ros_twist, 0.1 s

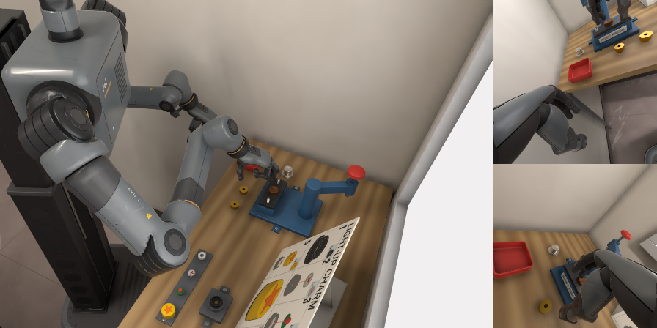R 479 19 97, 0 1 -100, 99 13 0, 67, tips 17 5 124, 27 88 125, 6 88 124, -13 41 66. L 314 236 44, -10 -1 -99, -99 -5 10, 40, tips 17 -18 123, 26 -75 124, 6 -75 125, -13 -40 67. Base. Camera 386 -759 932, 6 70 -71, 100 -2 6

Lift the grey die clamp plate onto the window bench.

right_twist: {linear: {x: 0.125, y: -0.054, z: 0.011}, angular: {x: -0.02, y: -0.02, z: -1.28}}
right_gripper: {position: 0.067}
right_thumb: {thumb_x: 0.000, thumb_y: 0.000, thumb_z: 0.000}
right_index: {index_x: 0.000, index_y: 0.000, index_z: 0.000}
right_middle: {middle_x: 0.000, middle_y: 0.000, middle_z: 0.000}
right_ring: {ring_x: 0.000, ring_y: 0.000, ring_z: 0.000}
left_twist: {linear: {x: 0.000, y: 0.000, z: 0.000}, angular: {x: 0.00, y: 0.00, z: 0.00}}
left_gripper: {position: 0.041}
left_thumb: {thumb_x: 0.000, thumb_y: 0.000, thumb_z: 0.000}
left_index: {index_x: 0.000, index_y: 0.000, index_z: 0.000}
left_middle: {middle_x: 0.000, middle_y: 0.000, middle_z: 0.000}
left_ring: {ring_x: 0.000, ring_y: 0.000, ring_z: 0.000}
cmd_vel: {linear: {x: 0.000, y: 0.000}, angular: {z: 0.00}}
